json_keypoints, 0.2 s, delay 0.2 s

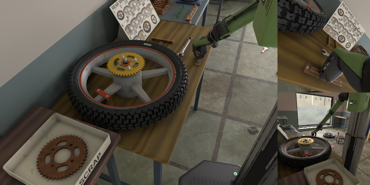R 216 -543 27, -5 -12 -99, 91 -42 0, 4, tips 15 32 124, 16 59 126, 7 44 65, -10 42 56. Base. Camera 287 535 777, 19 -69 -70, -98 -21 -6
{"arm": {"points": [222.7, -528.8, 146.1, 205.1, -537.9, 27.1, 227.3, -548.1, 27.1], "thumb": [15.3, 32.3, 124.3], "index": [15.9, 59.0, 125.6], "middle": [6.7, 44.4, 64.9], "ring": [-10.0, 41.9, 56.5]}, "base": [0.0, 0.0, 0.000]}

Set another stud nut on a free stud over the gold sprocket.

{"arm": {"points": [225.3, -527.5, 164.8, 207.5, -537.6, 46.1, 225.6, -546.0, 45.8], "thumb": [17.0, 44.3, 121.2], "index": [17.8, 47.8, 121.5], "middle": [6.7, 44.3, 62.4], "ring": [-10.0, 42.4, 55.9]}, "base": [0.1, 0.0, 0.000]}
